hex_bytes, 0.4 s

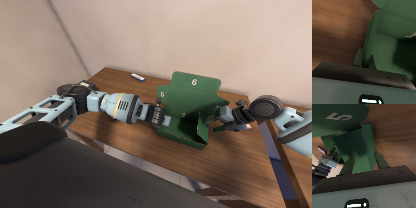R 258 437 253, -45 87 17, 82 48 -30, 58. L 29 518 335, 16 88 45, 95 0 -32, 9. Base. Head 20 48. Camera 542, 0 74 67, 100 0 0

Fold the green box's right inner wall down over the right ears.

81F7D2963455A177397A0800800800800800800EFD800800800800800
